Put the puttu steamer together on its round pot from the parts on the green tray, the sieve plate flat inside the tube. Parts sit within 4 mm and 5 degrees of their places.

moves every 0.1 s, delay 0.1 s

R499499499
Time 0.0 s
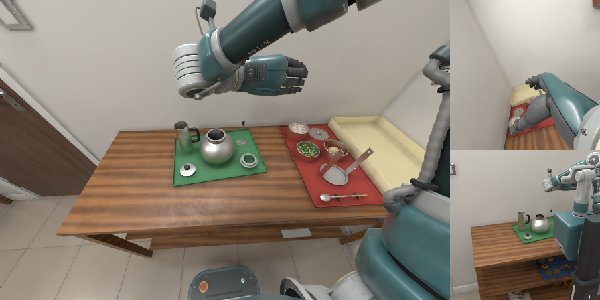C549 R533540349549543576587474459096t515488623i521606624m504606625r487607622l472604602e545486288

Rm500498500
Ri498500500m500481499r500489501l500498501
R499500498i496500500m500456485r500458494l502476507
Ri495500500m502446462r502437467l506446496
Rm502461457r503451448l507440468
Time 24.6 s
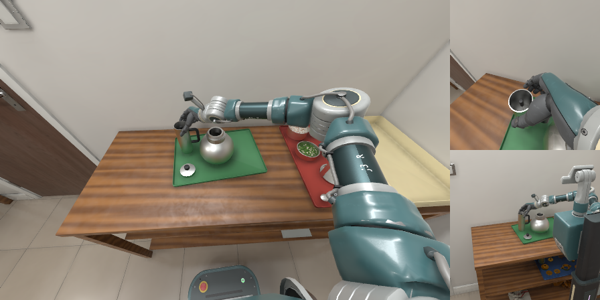C549 R455605377432572488483501599077t515499625i521591626m504591625r488592622l472593608e562551319

Rt500502500
Ri500498500m500499500r500498500l500499500
Rt500502500i500493501m500495500r500495500l501495501
Rt500502500
Ri500495500m500495500r500495500l500492501
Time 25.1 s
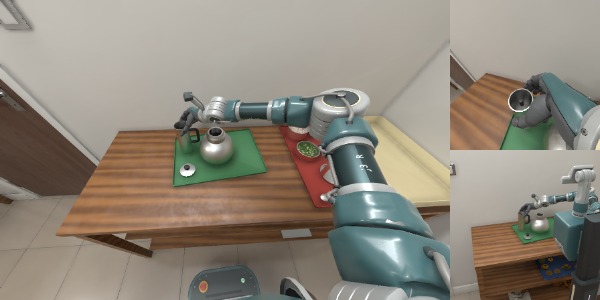C549 R455605377432572488483501599071t515502625i521587626m504588625r488589622l473590609e562551319

Rt500502500i500497500m500495500r500495500
Ri500496500m500495500r500495500l500495500
Rt500502500i500496500m500495500r500495500l500495500
Ri500496500m500495500r500495500l500495500
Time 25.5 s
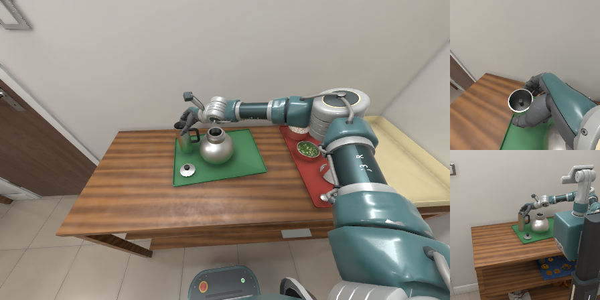C549 R455605377432572488483501599062t515504625i521582626m504581626r488582622l473581609e562551319

Ri500495500m500495500r500495500l500495500
Rt500502500i500495500m500495500r500495500l500495500
Ri500494500m500494500r500495500l500495500
Ri500497499m500499499r500494500l500498500
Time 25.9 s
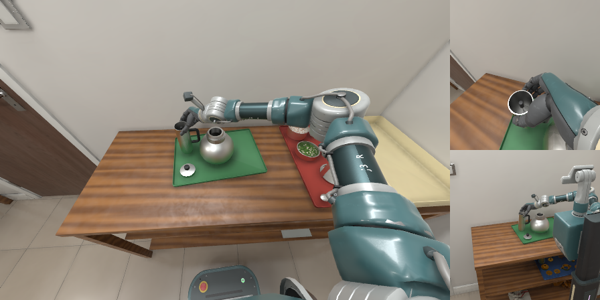C549 R455605377432572488483501599057t515505625i521577626m504576626r488576622l472574609e562551319

Rt501516499i499492498m500497498
Rt502529497i499487497m500494498
Rt502532495i499485497m500492498
Rt502532495i500481496m500489498l500499500
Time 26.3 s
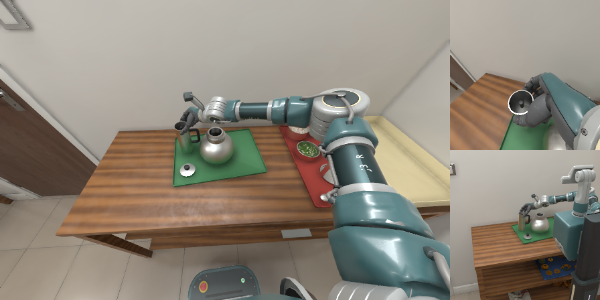C549 R455606377432572488483501599053t515508625i521577625m504576625r488571622l472574609e562551319

R499499499i500479496m501487498r500496500l500496500
R499493499
R498485499t501532494
R498472499m500488497r500496499
